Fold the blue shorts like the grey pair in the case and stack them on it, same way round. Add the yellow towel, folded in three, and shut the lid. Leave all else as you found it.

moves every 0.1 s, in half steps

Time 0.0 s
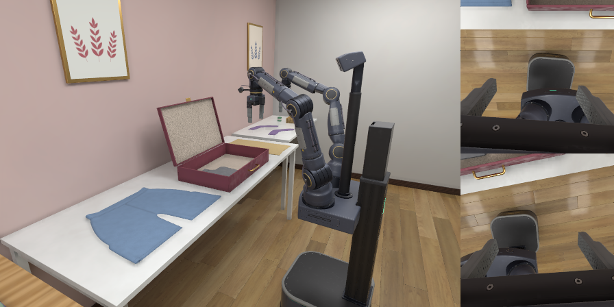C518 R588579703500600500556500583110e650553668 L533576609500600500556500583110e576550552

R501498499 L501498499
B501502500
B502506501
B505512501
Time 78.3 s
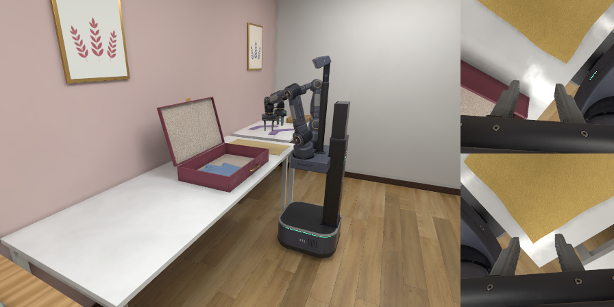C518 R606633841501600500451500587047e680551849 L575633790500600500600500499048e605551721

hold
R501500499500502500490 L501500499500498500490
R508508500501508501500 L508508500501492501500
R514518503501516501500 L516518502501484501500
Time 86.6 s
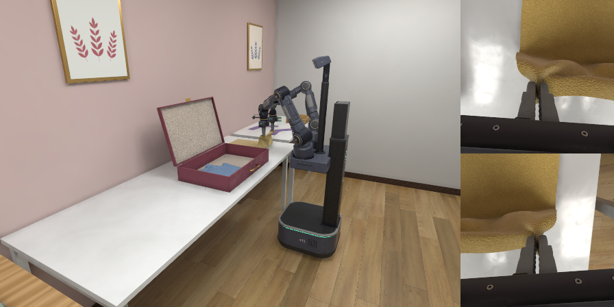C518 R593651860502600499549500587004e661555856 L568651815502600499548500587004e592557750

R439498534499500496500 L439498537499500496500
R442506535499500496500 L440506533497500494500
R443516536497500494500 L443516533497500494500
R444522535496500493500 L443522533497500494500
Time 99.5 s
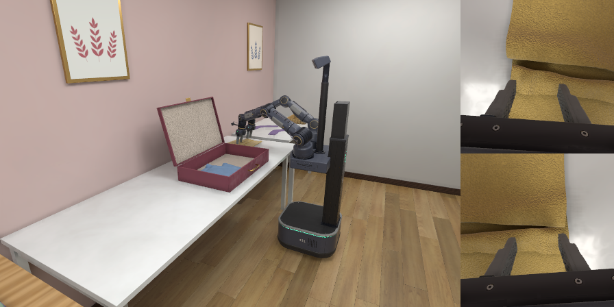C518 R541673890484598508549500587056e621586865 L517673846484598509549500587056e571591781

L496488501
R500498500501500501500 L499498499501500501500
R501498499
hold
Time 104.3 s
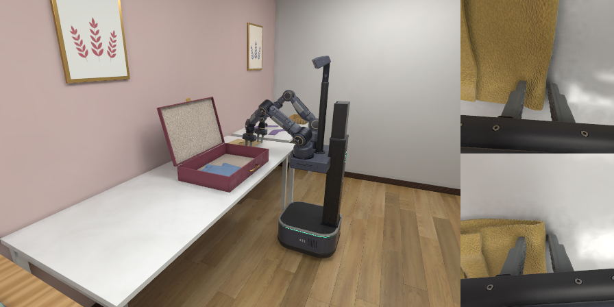C518 R567683880491599505585510449030e626572854 L536683829491599506585511449030e567582764

L501504499
hold
hold
R497500500500500500486 L497500500500500500485
R494500503 L494500503
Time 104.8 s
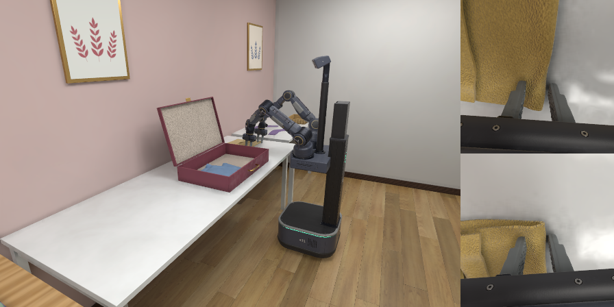C518 R567683880491599505585510449030e626572854 L536683829491599506585511449030e567583764

hold
R499500501
hold
R501500499500500500497
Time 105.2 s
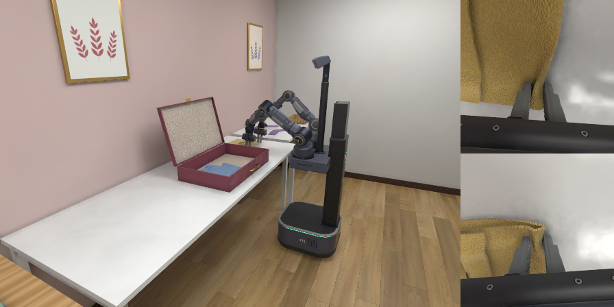C518 R566683880491599505585511449017e625573854 L535683830491599506585511449016e566583765

hold
hold
R500502500500500500493 L500502500500500500492
R499502501500500500493 L497502500500500500492
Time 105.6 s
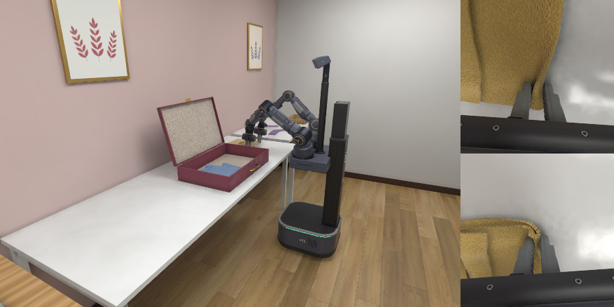C518 R565683880490599505585511449007e625573854 L535683830491599506585511449016e566583765

R499502501 L496500501499500499492
R497502503 L496500501
L497502500500500500493
L500502497500500500494
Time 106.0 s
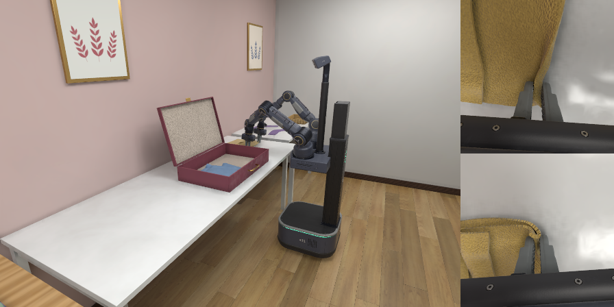C518 R565683881491599505585511449007e625573854 L535683830491599505585510449011e566584765

L500500497500500500495
hold
hold
L501502499
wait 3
R500500500 L500498497
R500490500e499492504 L500488497e494494497
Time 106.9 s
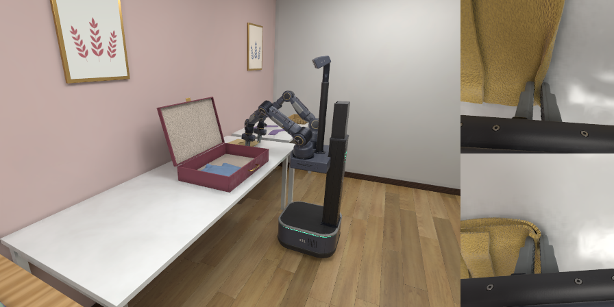C518 R565683881491599505585510449007e625573854 L535683830491599506585511449008e566584765

R501474501e499476504 L501474499e493478498
R503458500e499462501 L501460499e497464500
R503448497e501456499 L501448499e500456500
R501446499e500456500 L501446499e500456500
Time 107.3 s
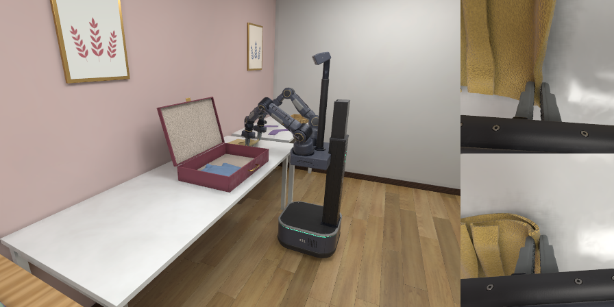C518 R565675881491599505585510449006e625565854 L534675830491599505585510449008e566577764

R501452499e499458501 L501450499e500458500
R500456500e497460500 L501456499e499460501
R501458499e496462501 L501458499e499462501
R501458499e496462501 L501460499e497462503
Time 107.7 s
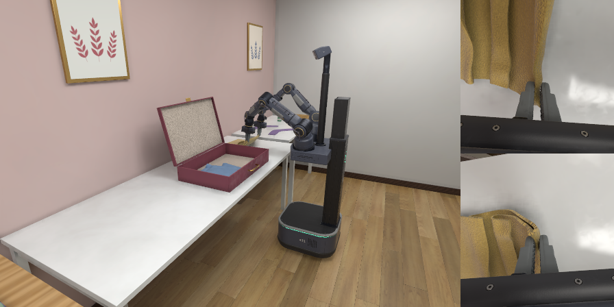C518 R565666881491599505585511449006e626556854 L534666830491599505585510449008e566567764

R501456499e497462503 L501458499e499462501
R501458499e497462503 L501458499e499462501
R501454499e497460500 L501454499e499458501
R501456499e497460500 L501454499e500460503
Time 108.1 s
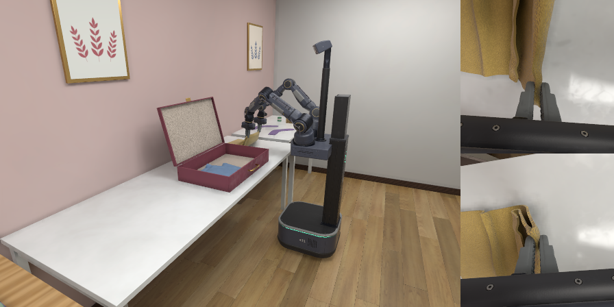C518 R565657881491599505585510449006e626547854 L534657830491599505585510449008e566558764

R501462499e494464503 L501462499e499464504
R503476500e490474504 L501476499e494474506
hold
R501498499
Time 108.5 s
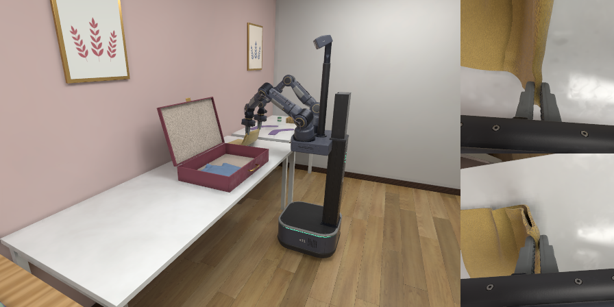C518 R565651881491599505585511449006e625541855 L534651830491599506585510449008e565552765

hold
hold
hold
hold
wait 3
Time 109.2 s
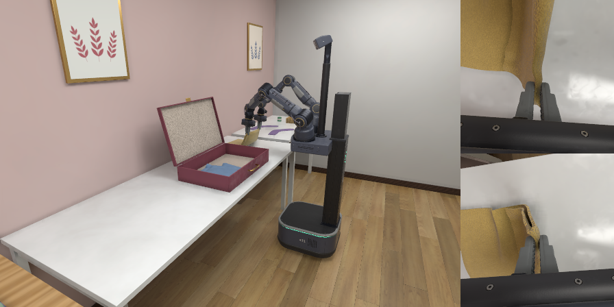C518 R565651881491599505585510449006e625541854 L534651830491599505585510449008e565552764

R503478497 L503478497
R506456497 L504456499500500503500
R506440497501500501500 L506440497
R506434497503500503500 L507434496500500503500
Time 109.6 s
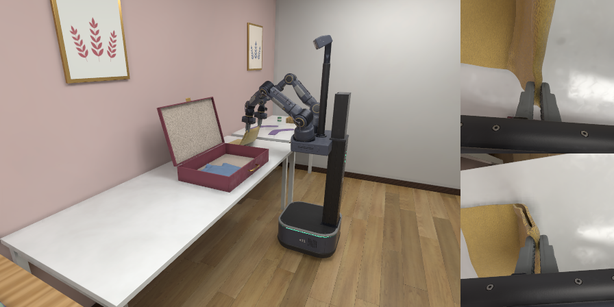C518 R565643881490599505585511449006e629537853 L535643830490599505585511449008e567548763

R504428496 L504428496503500503500
R507422496501500501500 L507422496503500503500
R507418496501500504500 L507418496500500503500
R507416496 L507416496500500503500
